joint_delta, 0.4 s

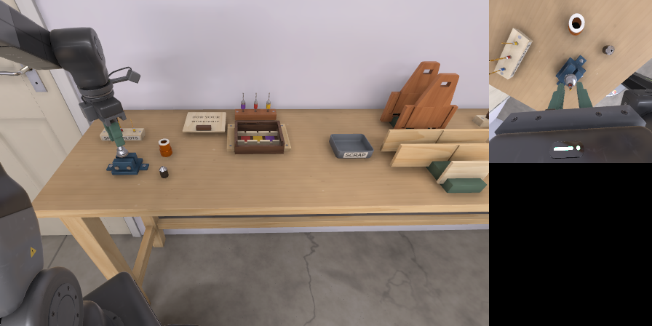R joints 27 28 93 0 59 -120, 425 -261 964, 0 0 -100, -100 -5 0, 24. Torso joints 433. Base. Camera -192 -136 1362, 54 -51 -67, -68 -73 1

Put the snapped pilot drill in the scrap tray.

R500505503499493500479 B500500500
